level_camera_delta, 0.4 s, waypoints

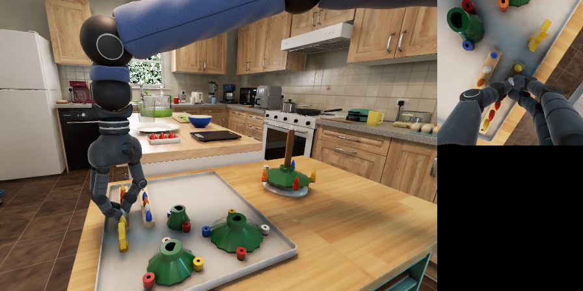R -224 273 430, 0 100 -3, -66 -3 -75, 0, tips 0 -9 176, 15 15 179, -15 6 176. Base. Camera 318, 1 26 97, 100 -3 0

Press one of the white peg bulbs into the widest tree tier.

R500487501t500509496i500488496m500499500 B500500500
